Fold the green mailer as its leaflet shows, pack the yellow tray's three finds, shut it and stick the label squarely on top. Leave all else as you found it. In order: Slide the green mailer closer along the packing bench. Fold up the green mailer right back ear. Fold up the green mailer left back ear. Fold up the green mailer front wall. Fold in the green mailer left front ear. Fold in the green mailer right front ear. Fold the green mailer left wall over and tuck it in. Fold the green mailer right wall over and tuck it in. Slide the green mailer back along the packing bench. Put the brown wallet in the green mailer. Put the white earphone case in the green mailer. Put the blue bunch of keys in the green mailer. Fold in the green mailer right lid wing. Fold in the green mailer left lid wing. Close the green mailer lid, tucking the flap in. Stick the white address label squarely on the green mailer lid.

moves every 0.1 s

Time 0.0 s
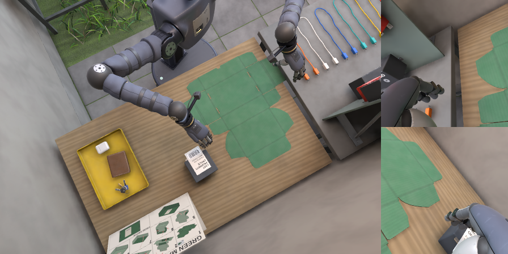C581 R509762286500600500579500438096t515488623i521606624m504606625r487607622l472604602e415707330 L606753353500600500421500562096t515512623i521394624m504394625r487393622l472396602e612732440

hold
R500498500 L500498500
R500494500e500494500 L500494500e500494500
R500488500e500487500 L500488500e500488500
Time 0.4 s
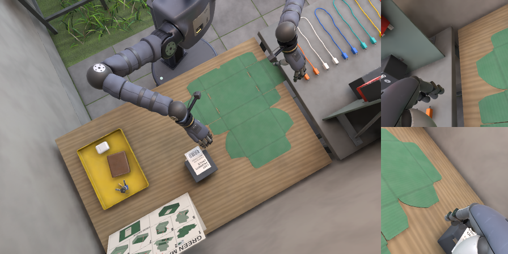C581 R509760286500600500579500438096t515488623i521606624m504606625r487607622l472604602e415706330 L606751353500600500421500562096t515512623i521394624m504394625r487393622l472396602e612731440

R500482500e500481500 L500482501e500482500
R500478501e500479500 L500478501e500479500
R500473500e500478500 L500473500e499475500
R500474500e500478500 L500474500e499476499
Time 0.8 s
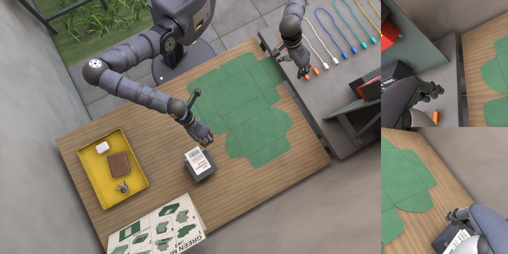C581 R509750286500600500579500438096t515488623i521606624m504606625r487607622l472604602e415697330 L606741353500600500421500562096t515512623i521394624m504394625r487393622l472396602e612722440

R500477500e500478500 L500477500e500478500
R500479501e500478500 L500479500e500479500
R500479500e500478500 L500479500e500479500
R500479500e500479500 L500479501e500479500
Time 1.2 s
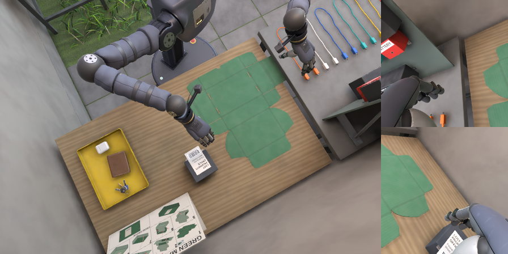C581 R509741286500600500579500438096t515488623i521606624m504606625r487607622l472604602e415688330 L606731353500600500421500562096t515512623i521394624m504394625r487393622l472396602e612713440

R500478500e500479500 L500478500e500479500
R500478500e500479500 L500478500e500478500
R500479500e500479500 L500478500e500478500
R500480501e500479500 L500480501e500479500
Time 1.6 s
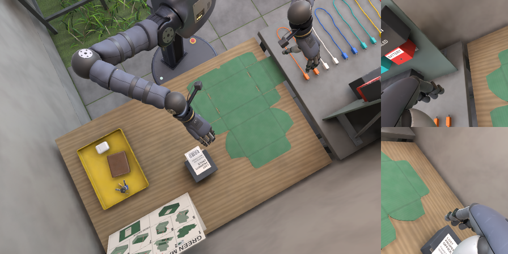C581 R509731286500600500579500438096t515488623i521606624m504606625r487607622l472604602e415679330 L606722353500600500421500562096t515512623i521394624m504394625r487393622l472396602e612703440

R500479501e500479500 L500479500e500479500
R500478500e500479500 L500479500e500479500
R500479500e500479500 L500480500e500480500
R500480500e500479500 L500480500e500480500
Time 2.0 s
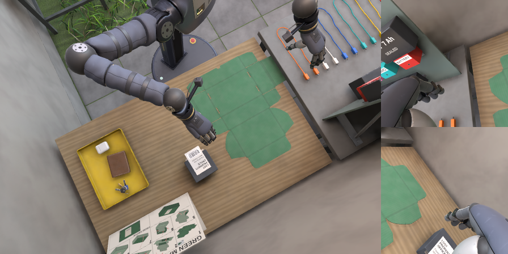C581 R509723286500600500579500438096t515488623i521606624m504606625r487607622l472604602e415670330 L606714353500600500421500562096t515512623i521394624m504394625r487393622l472396602e612694440

R500481500e500480500 L500481500e500480500
R500484500e500481499 L500484501e501482501
R500490500e500485499 L500489501e501487501
R500496500 Le501493502
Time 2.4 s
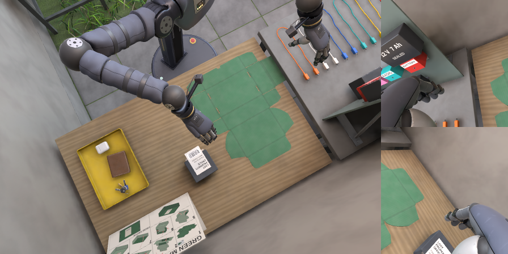C581 R509717286500600500579500438096t515488623i521606624m504606625r487607622l472604602e415662330 L606707353500600500421500562096t515512623i521394624m504394625r487393622l472396602e612687440

hold
hold
hold
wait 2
L500501501500501500500
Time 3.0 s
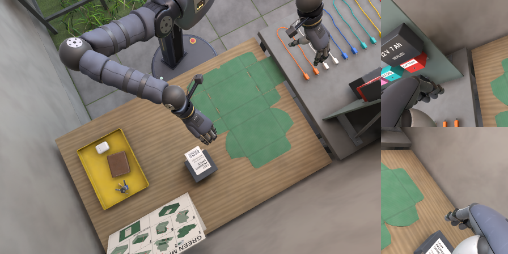C581 R509717286500600500579500438096t515488623i521606624m504606625r487607622l472604602e415662330 L606707353500600500421500562096t515512623i521394624m504394625r487393622l472396602e613687440

L500504503500502502500
L501509506499504503500e505516507
R500499501 L502514510498507504500e508526514
L503519515497509505500e509532519
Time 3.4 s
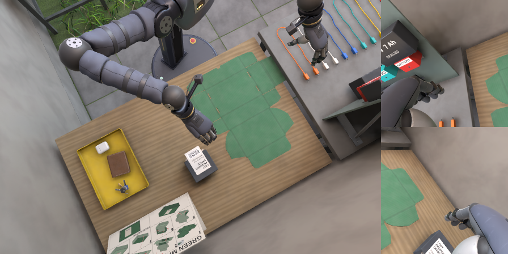C581 R509717286500600500579500438096t515488623i521606624m504606625r487607622l472604602e415662330 L606711355496600499425498567096t515512623i521394624m504394625r487393622l472396602e615693444

Re500500500 L504521519496510506500e509535526
L504523523495511505500e507538530
L505524528495511504500e505542537
L505524532494510502500e501542540
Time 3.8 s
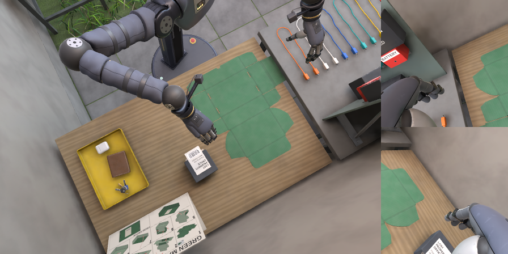C581 R509717286500600500579500438096t515488623i521606624m504606625r487607622l472604602e415662330 L607721365489599493437498577096t515512623i521394624m504394625r487393622l472396602e618709457

L506523536494510500500e497541544
L505522539494509498500e494536549
L504520540495508496500e490532548
L502517539496508494500e488525548
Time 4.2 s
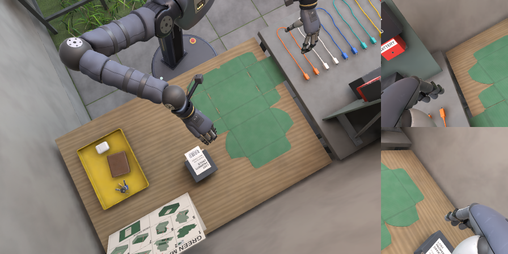C581 R509717286500600500579500438096t515488623i521606624m504606625r487607622l472604602e415662330 L609730380490599486448507585096t515512623i521394624m504394625r487393622l472396602e615725477

L500515537497507493500e486519545
L499513535499506492500e486514541
L497510530500506492500e487509535
L497507525500505493500e488504530
